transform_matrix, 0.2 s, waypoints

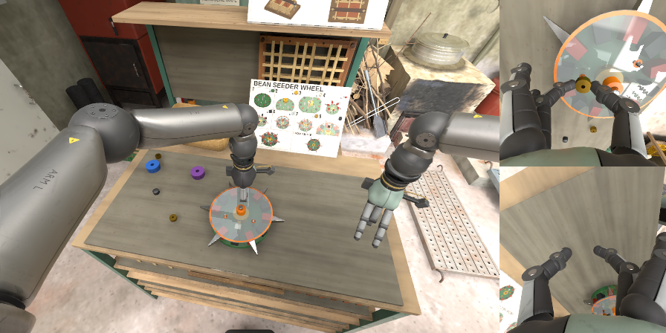R 477 -358 140, -1 0 -100, -90 43 1, 34, tips 0 -27 145, 23 102 129, 0 25 147, -23 101 131. L 579 19 97, 1 1 -100, -100 2 -1, 19, tips 0 20 144, 23 -82 144, 0 -17 146, -23 -79 145. Base. Head 0 48. Camera 135 -2 731, 67 0 -75, 0 -100 0
right matrix: -0.427 -0.904 -0.007 0.477 -0.904 0.427 0.004 -0.358 -0.001 0.008 -1.000 0.140; gripper: 0.034; thumb: 0.000 -0.027 0.145; index: 0.023 0.102 0.129; middle: 0.000 0.025 0.147; ring: -0.023 0.101 0.131
left matrix: -0.023 -1.000 0.008 0.579 -1.000 0.023 0.009 0.019 -0.009 -0.007 -1.000 0.097; gripper: 0.019; thumb: 0.000 0.020 0.144; index: 0.023 -0.082 0.144; middle: 0.000 -0.017 0.146; ring: -0.023 -0.079 0.145
base: 0.000 0.000 0.000
head: 0.001 0.837

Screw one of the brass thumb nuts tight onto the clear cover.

right matrix: -0.428 -0.904 -0.007 0.477 -0.904 0.428 0.006 -0.359 -0.003 0.009 -1.000 0.140; index: 0.023 0.103 0.129; middle: 0.000 0.025 0.146; ring: -0.023 0.103 0.129
left matrix: -0.011 -1.000 0.007 0.579 -1.000 0.011 0.009 0.019 -0.009 -0.007 -1.000 0.089; gripper: 0.005; thumb: 0.000 0.013 0.142; middle: 0.000 -0.004 0.141
